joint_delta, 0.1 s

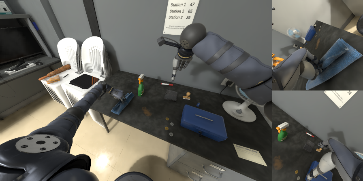R joints 96 10 -70 80 57 -97 63, 610 21 380, 0 0 -100, 100 0 0, 96, tips 15 -12 123, 21 106 124, 4 106 125, -13 107 122, -28 104 102. L joints 37 41 -21 52 99 -85 -114, 577 361 34, 31 -25 -92, 6 97 -25, 0, tips 12 -34 124, 22 -49 125, 4 -48 126, -10 -43 56, -22 -42 51. Torso joints 638. Camera 127 34 637, 69 31 -66, 41 -91 0

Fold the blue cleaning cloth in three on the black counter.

L505501500493500496497534t502519501i502472501m502472500r500502508l501502507
